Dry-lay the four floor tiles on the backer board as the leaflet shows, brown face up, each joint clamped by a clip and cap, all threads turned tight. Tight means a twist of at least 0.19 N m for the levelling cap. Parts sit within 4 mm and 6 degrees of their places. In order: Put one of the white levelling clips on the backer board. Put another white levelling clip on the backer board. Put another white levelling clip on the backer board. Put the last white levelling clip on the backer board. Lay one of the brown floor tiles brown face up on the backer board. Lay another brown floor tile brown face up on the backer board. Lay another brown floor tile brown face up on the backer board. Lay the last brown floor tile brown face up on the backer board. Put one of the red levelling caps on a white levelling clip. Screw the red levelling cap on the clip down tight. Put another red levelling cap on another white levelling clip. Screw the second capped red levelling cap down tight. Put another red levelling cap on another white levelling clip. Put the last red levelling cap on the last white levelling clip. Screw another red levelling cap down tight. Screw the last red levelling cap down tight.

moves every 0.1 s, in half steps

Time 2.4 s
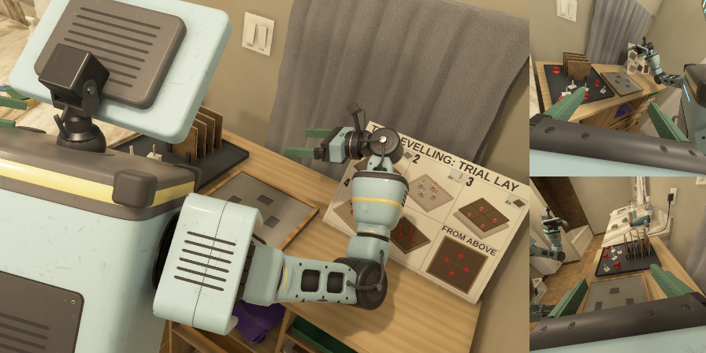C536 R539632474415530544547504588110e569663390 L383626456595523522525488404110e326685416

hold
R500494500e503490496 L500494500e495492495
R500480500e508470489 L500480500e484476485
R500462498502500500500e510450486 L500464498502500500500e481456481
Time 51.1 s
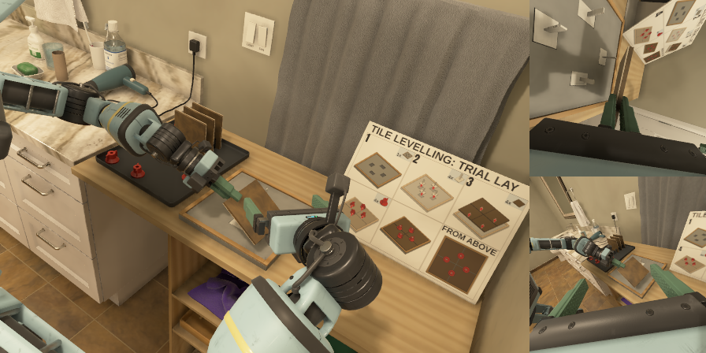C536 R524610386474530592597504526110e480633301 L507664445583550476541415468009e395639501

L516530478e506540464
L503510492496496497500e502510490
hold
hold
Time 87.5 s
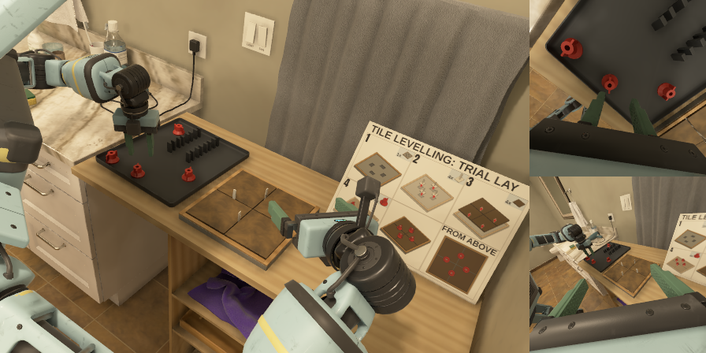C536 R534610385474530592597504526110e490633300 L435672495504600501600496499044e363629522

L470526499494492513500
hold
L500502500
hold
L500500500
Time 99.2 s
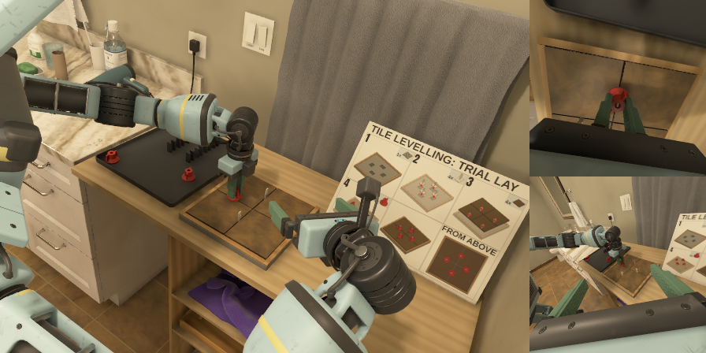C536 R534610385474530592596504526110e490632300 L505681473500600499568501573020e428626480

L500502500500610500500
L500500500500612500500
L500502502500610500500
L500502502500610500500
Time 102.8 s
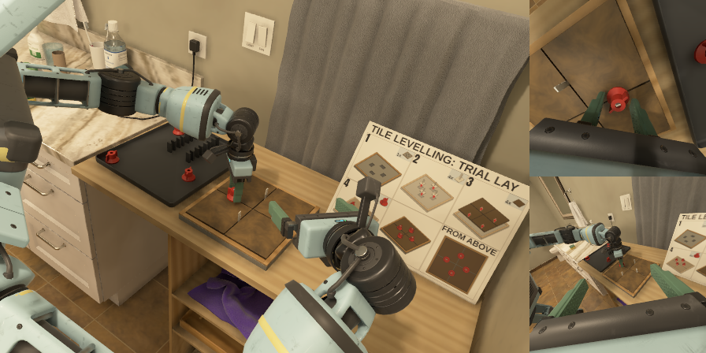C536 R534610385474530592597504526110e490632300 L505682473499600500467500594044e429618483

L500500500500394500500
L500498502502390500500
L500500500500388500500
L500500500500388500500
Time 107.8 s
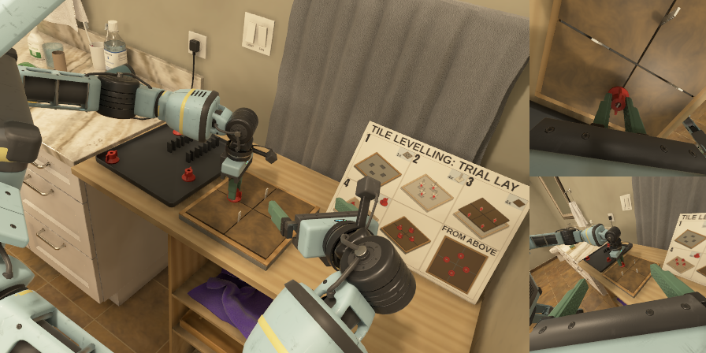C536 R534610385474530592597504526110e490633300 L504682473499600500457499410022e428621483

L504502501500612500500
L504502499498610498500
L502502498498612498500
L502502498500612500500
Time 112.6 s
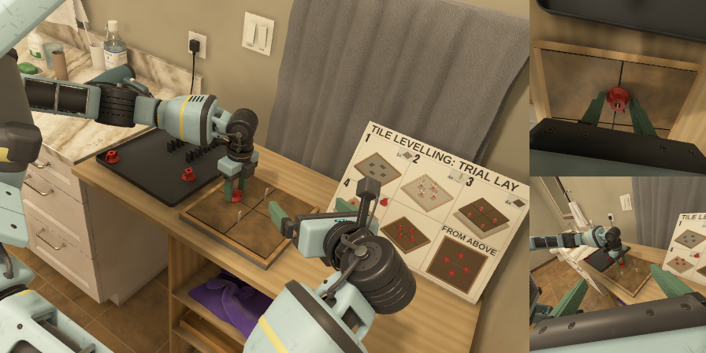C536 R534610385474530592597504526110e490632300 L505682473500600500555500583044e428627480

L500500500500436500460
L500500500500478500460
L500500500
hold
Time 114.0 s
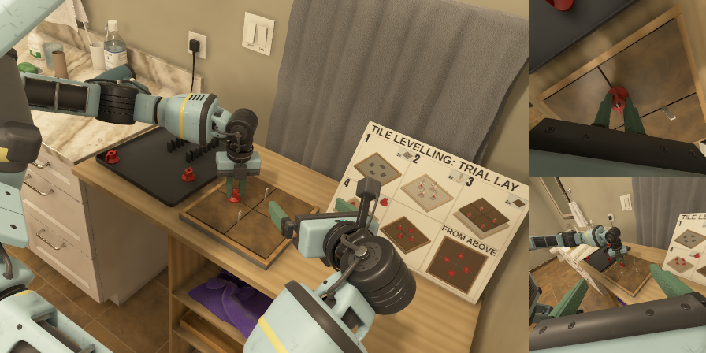C536 R534610385474530592597504526110e490633300 L505682473500600500598500521020e428625481

L502502502500610500500
L502502502500610500500
L502502502500608500500
L502502502500608500500
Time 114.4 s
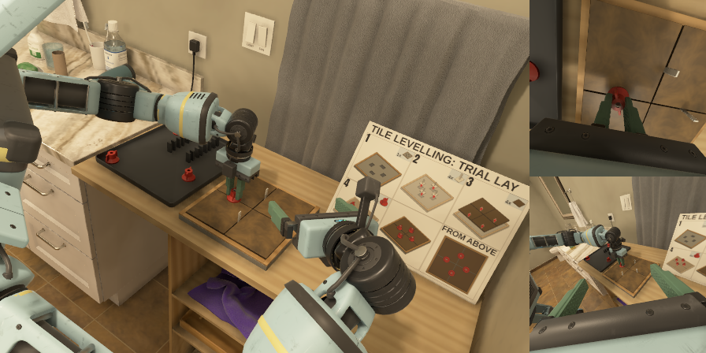C536 R534610385474530592597504526110e490633300 L504682473500600499582500442020e428623482

L502502502500608500500
L502502502500610500500
L504502503500608500500
L504502501500610500500
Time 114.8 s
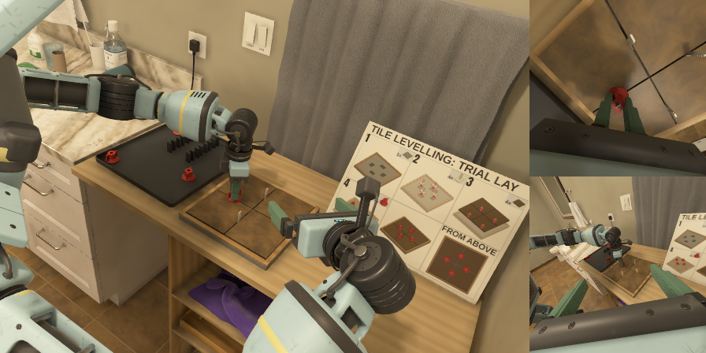C536 R534610385474530592597504526110e490633300 L504682473499600499503499400020e428622483

L504502501502606500500
L504502501502592500500
L502502500500570500500
L502502498500540500500
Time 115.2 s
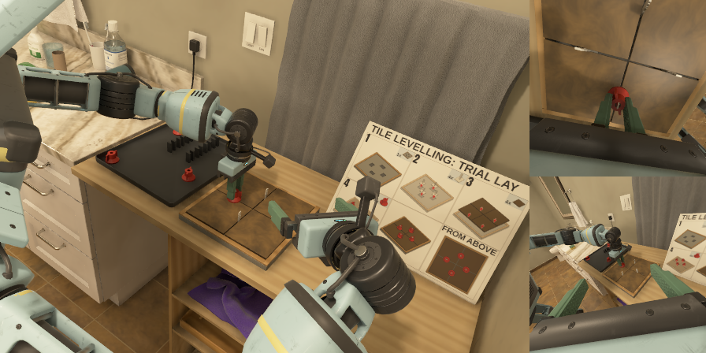C536 R534610385474530592597504526110e490632300 L504682473499600500445499416020e428621483

L502502498500516500500
hold
hold
L504502499500504500524
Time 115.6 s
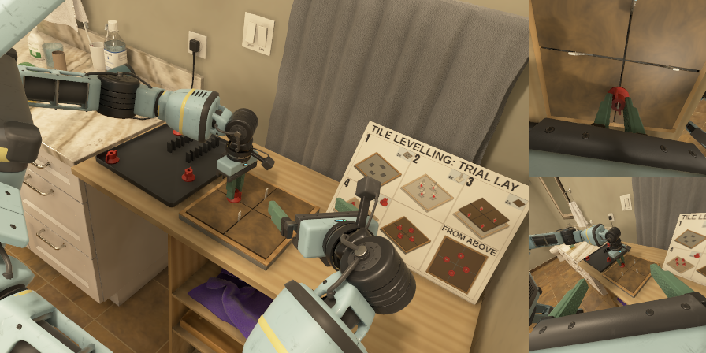C536 R534610385474530592597504526110e490633300 L504682473499600500436499423020e428621483

hold
hold
hold
L498484500
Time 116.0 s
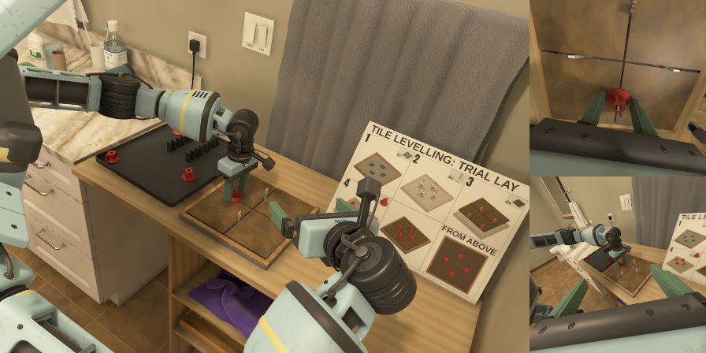C536 R534610385474530592597504526110e490633300 L505683473499600500435499424044e429621482

L498460500500502500500
L481442515500512500500
L449436538500528500500e453486575
L422442558500542500500
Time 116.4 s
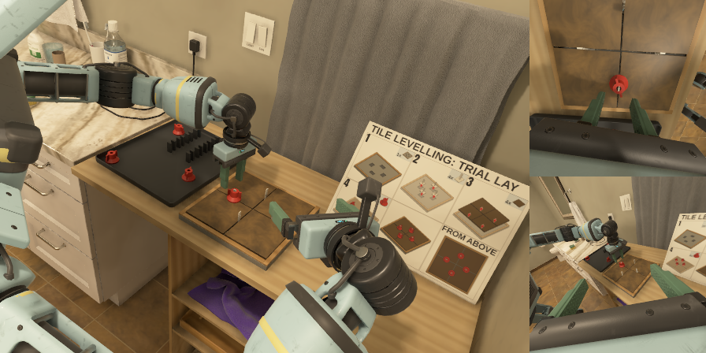C536 R534610385474530592597504526110e490632300 L502673475499600500430500429044e424617491

L403462571498550500500
L397486574498554502500
L397508574500554502500
L410526564500546502500
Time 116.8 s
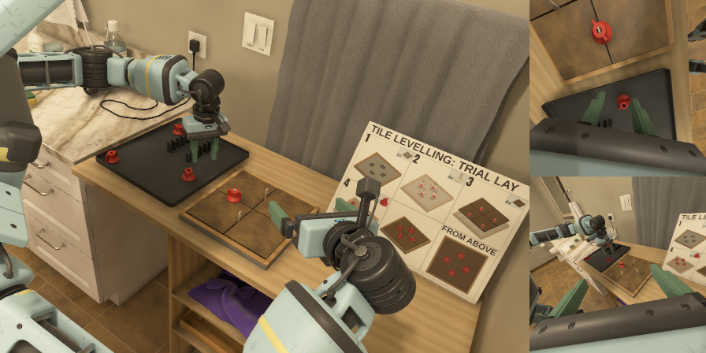C536 R534610385474530592597504526110e490632300 L478667492500600500407500464044e403616511

L440540543500532502500
L470538521500518502500
L489520508
hold
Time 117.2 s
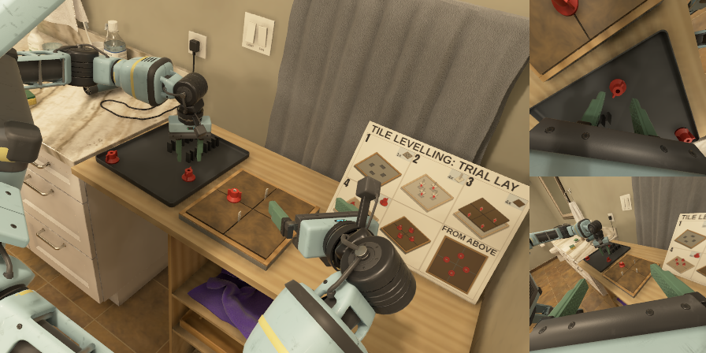C536 R534610385474530592597504526110e490632300 L470673498500600500402500480044e394619516

hold
L500522500500494502496
L500542500500492502500
L500554500500492500500
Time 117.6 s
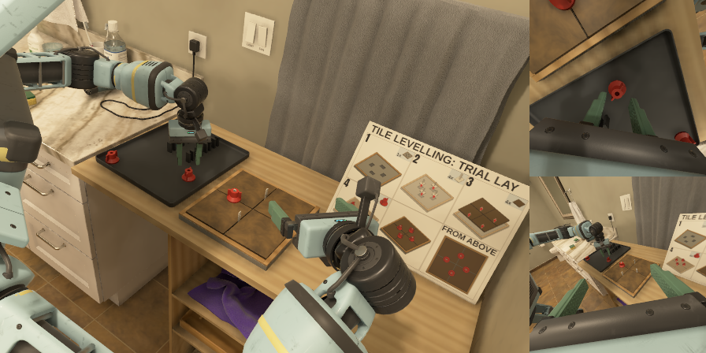C536 R534610385474530592597504526110e490632300 L469677498499600500403499477040e395621515

L500550500500494500500
L500542500
L500530500
L500514500
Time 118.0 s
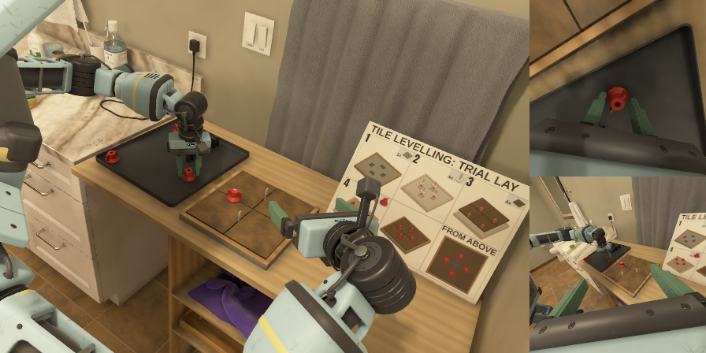C536 R534610385474530592597504526110e490632300 L469687498499600500404498474040e395625514

hold
hold
L500500500500500500460
hold
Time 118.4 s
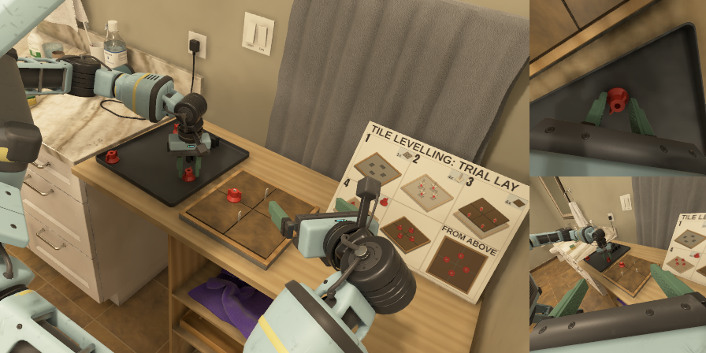C536 R534610385474530592597504526110e490632300 L469688498499600500404499474031e395625514

hold
hold
hold
hold
L500476500500490500500
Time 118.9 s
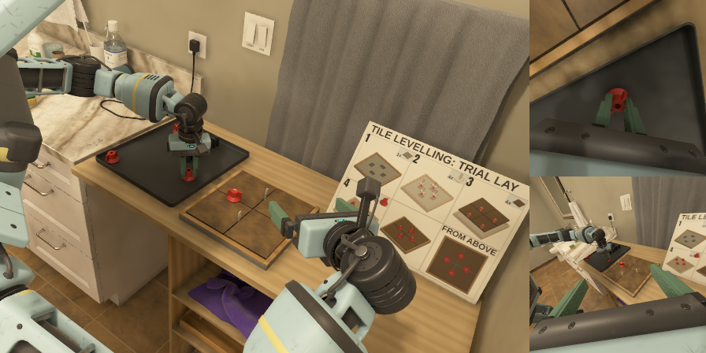C536 R534610385474530592597504526110e490632300 L469687498498600500404498473020e395625514

L500448498500474500500
L505418493500444498500
L510398486500414500500
L521398473500400500500
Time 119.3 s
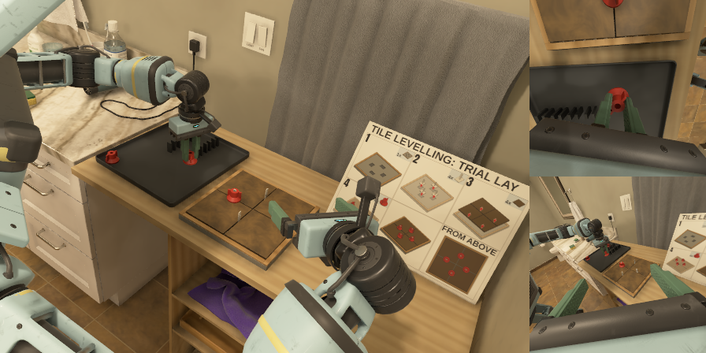C536 R534610385474530592596504526110e490632300 L471668496500600499428499430020e396620515

L528414464500396500500
L536434455500398502500
L541446448500398502500
L546462441502396500500
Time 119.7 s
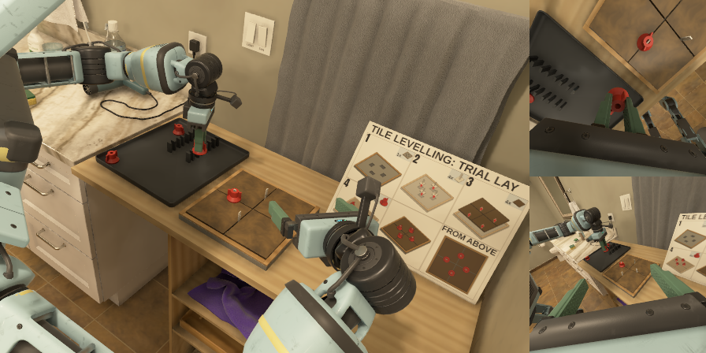C536 R534610385474530592596504526110e490632300 L479654486499600499497499400020e406615510

L551476435502392498500
L554490432502392500500
L553500434500392500500
L555510434500392500500
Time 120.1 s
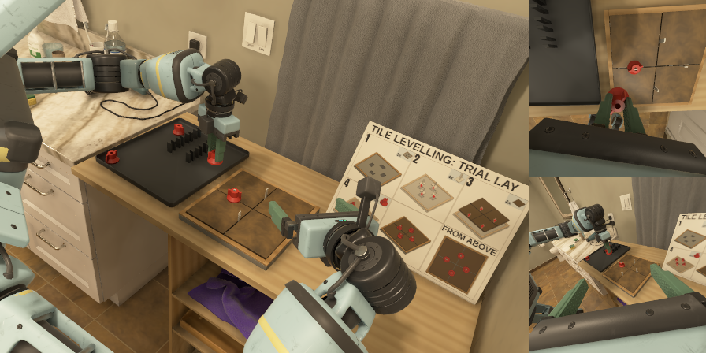C536 R534610385474530592597504526110e490632300 L491653471499600499572500430020e419614498

L556520432500392500500
L556528432502392498500
L556536430502392498500
L556550430502394500500
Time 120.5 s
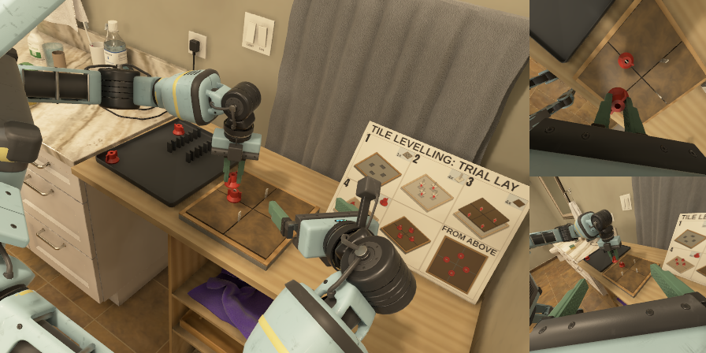C536 R534610385474530592597504526110e490632300 L502658458499600500600501494020e430616482

L558562430500396500500
L546562445500416498500
L528552468502444498500
L512532488500470498500
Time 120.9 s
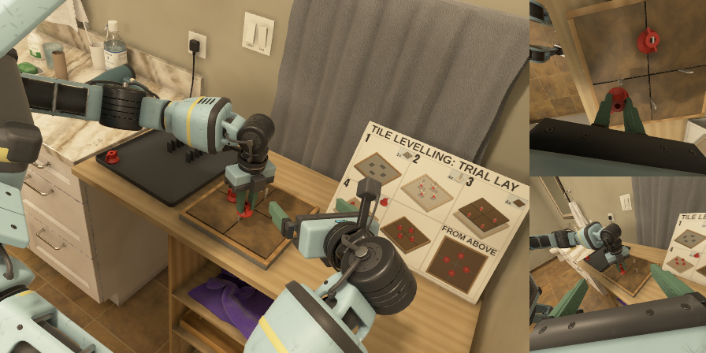C536 R534610385474530592597504526110e490632300 L512672446499600500583501555020e437618463

L505512497500488498500
hold
hold
L492500511
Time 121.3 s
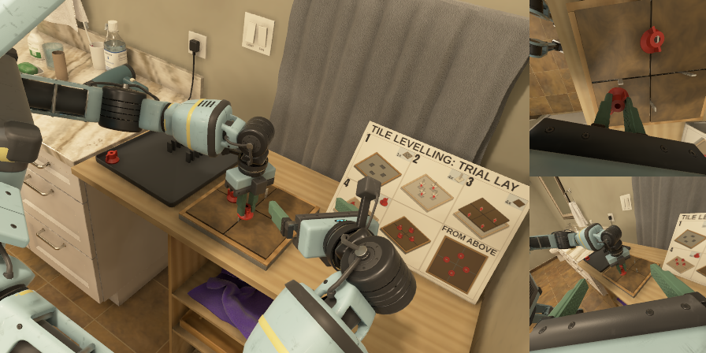C536 R534610385474530592597504526110e490632300 L512672446500600500582500557020e437618462

L485502520
L484508524
L487512520
L492514511
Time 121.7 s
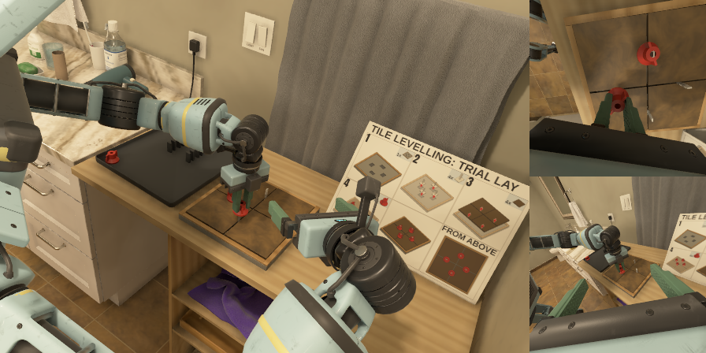C536 R534610385474530592597504526110e490632300 L509674451500600500582500558020e434621469

L497512504500498500500
L500510500500480500500
L498508500500462500500
L500504500500454500500
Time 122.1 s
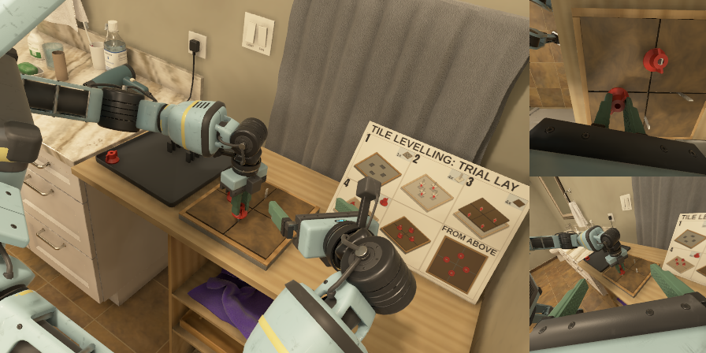C536 R534610385474530592597504526110e490632300 L508676451500600500569500572020e434623469

L502502502500452500500
L502502502500454500500
L500502500500460500500e499514496
L498502500500476500500
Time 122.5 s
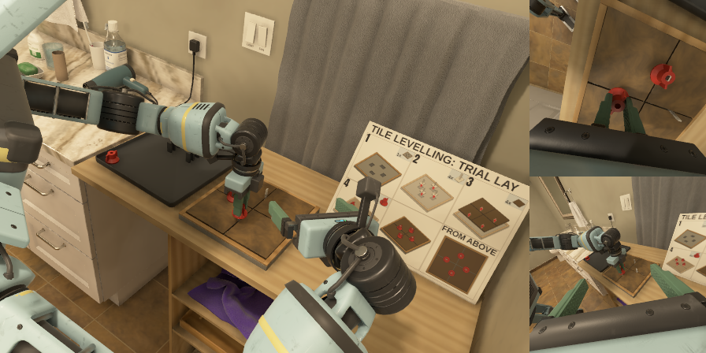C536 R534610385474530592597504526110e490633300 L509676451500600499543501590020e434624469

hold
hold
hold
hold
L500508500
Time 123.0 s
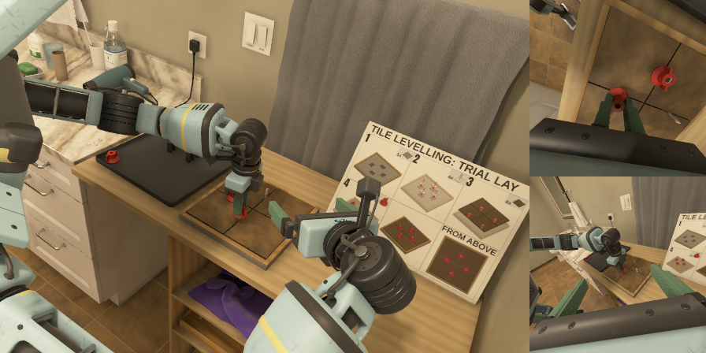C536 R534610385474530592597504526110e490633300 L509676451500600500542500591020e433625469

L500514498
L500516498
L500514500
L500510500
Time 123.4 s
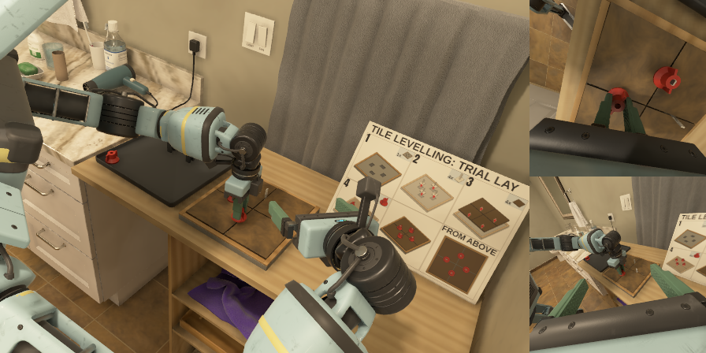C536 R534610385474530592597504526110e490633300 L509680451500600500542500591020e433626468

L500506500500508500500
L500504500500548500500
L500504500500590500500
L500504500500608500500
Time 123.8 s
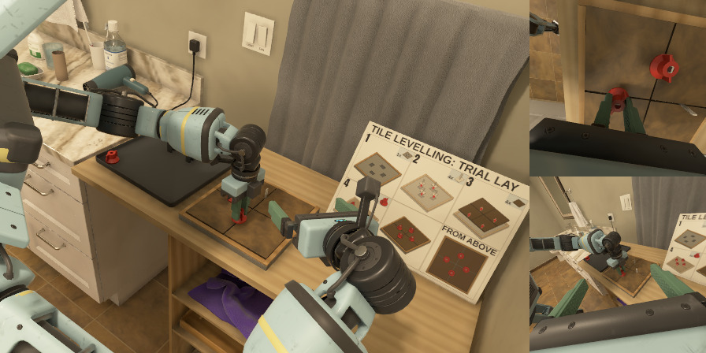C536 R534610385474530592597504526110e490633300 L509680451500600499570500571020e433625468

L500504500500612500500
L500504500500614500500
L500504500500612500500
L500504500500612500500
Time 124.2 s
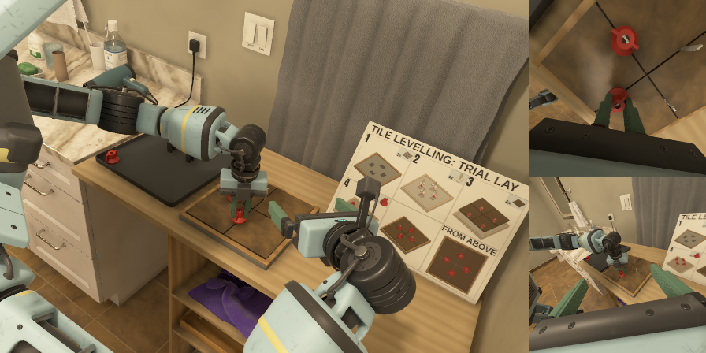C536 R534610385474530592597504526110e490633300 L509680451500600499600500506020e434624469

L500504500500614500500
L500504500500612500500
L500502500500612500500
L500502500498614500500
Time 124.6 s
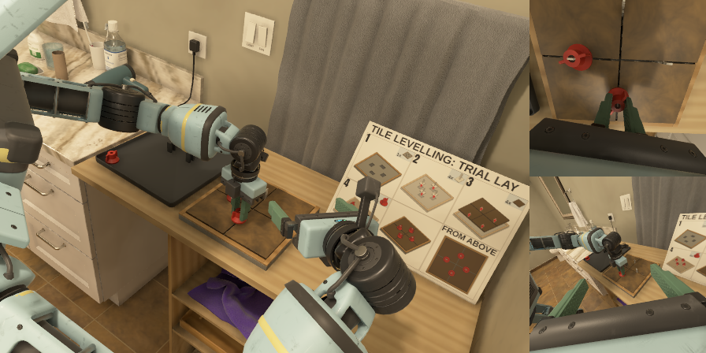C536 R534610385474530592597504526110e490633300 L508680451500600500563500422020e434622470

L500504500498614500500
L500502500500610500500
L500502500500610500500
L500502500500612500500
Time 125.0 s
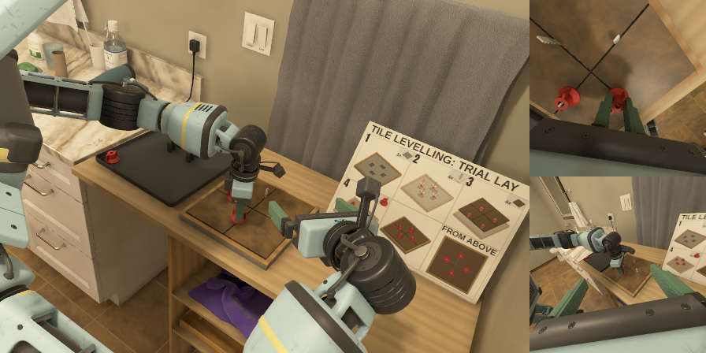C536 R534610385474530592597504526110e490633300 L508681451499600500483500401020e434620470

L500502500498612500500
L500502500498610500500
L500502500500612500500
L500502500500612500500
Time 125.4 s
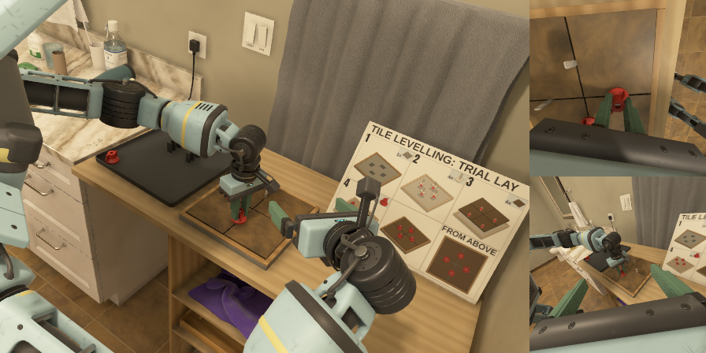C536 R534610385474530592597504526110e490633300 L508681451500600500415500447020e434619471

L500502500500610502500
L500502500500612502500
L500502500500612500500
L500502500498610500500
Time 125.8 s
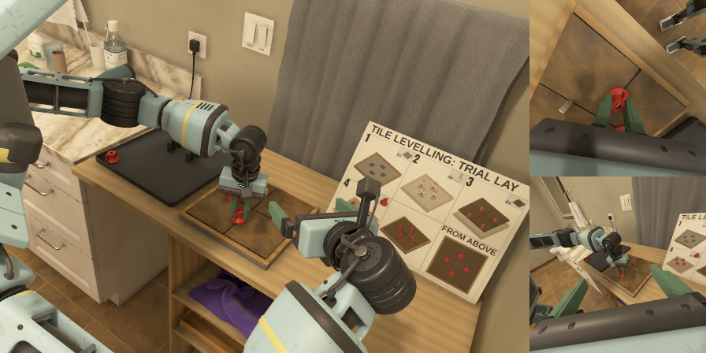C536 R534610385474530592597504526110e490633300 L508681451500600500404500527020e434618471

L500502500498610502500
L500502500500612500500
L500502500500604500500
L500502500500566500500
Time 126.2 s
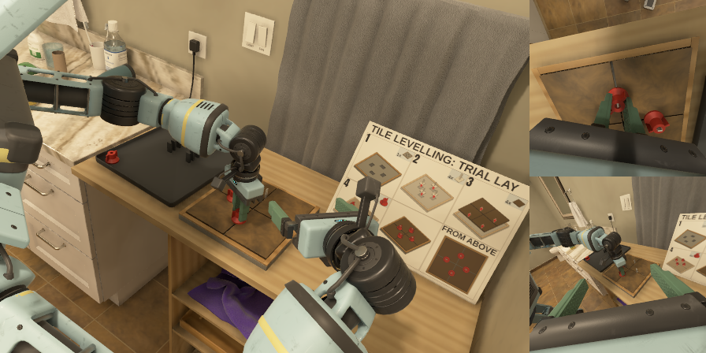C536 R534610385474530592597504526110e490633300 L509681451500600499454501589020e434617471

hold
hold
hold
L500502502500500502524
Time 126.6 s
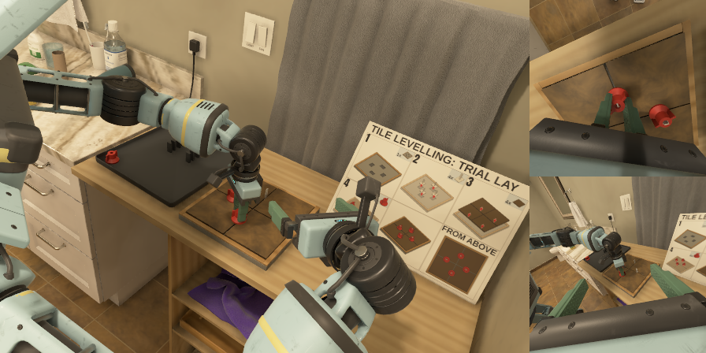C536 R534610385474530592597504526110e490633300 L509681451500600499463501593020e434617471

hold
L500502500
hold
hold
hold
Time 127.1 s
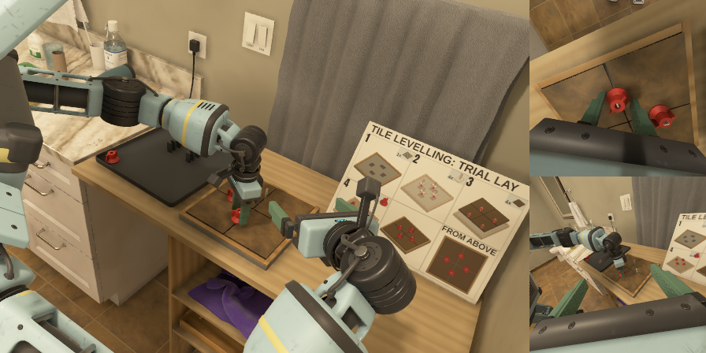C536 R534610385474530592597504526110e490633300 L508681451499600499463500593044e435617471

L500500500502474500500e498508498
L500500500502430500500
L500500500500400500500
L500498500500388498500
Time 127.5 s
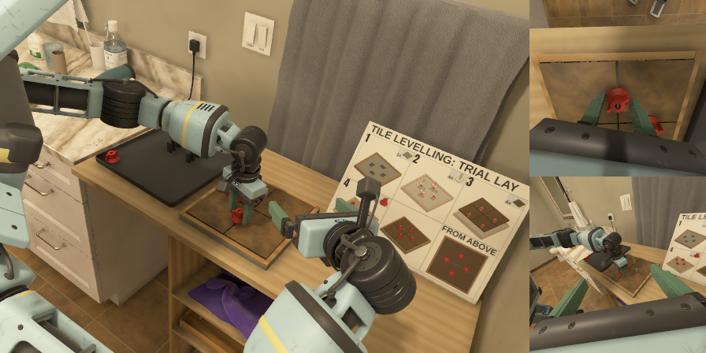C536 R534610385474530592597504526110e490633300 L509681451499600500427500568044e435619470

L500500502500388500500
L500502502500388500500
L500500500500388500500
L500500498500390500500
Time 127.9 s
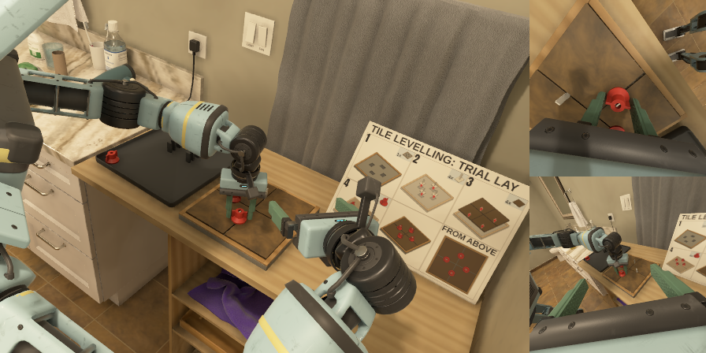C536 R534610385474530592597504526110e490633300 L508681451499600499400499490044e434619471

L498500500502388500500
L498502500502388500500
L500500500500388500500
L500500500500388500500
